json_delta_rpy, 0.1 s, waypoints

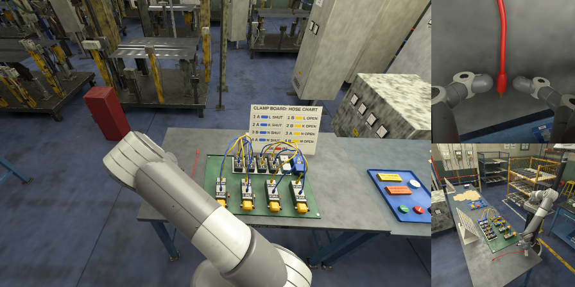R 536 236 4, -6 1 -100, -68 -73 3, 27, tips 0 -26 158, 30 125 157, 0 24 160, -30 123 159. Base. Head -13 45. Camera 19 139 904, 69 -16 -71, -22 -97 0

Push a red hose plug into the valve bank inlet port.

{"arm": {"position": {"x": 0.3, "y": -0.2, "z": -1.1}, "rotation": {"roll": 0.0, "pitch": 0.1, "yaw": 0.0}, "grip": 0.18, "thumb": {"thumb_x": 0.0, "thumb_y": -0.4, "thumb_z": 0.0}, "index": {"index_x": 0.0, "index_y": -0.1, "index_z": 0.1}, "middle": {"middle_x": 0.0, "middle_y": -0.7, "middle_z": -0.1}, "ring": {"ring_x": 0.0, "ring_y": 1.9, "ring_z": -1.7}}, "base": {"forward": -0.1, "left": 0.0, "turn_left": -0.1}}
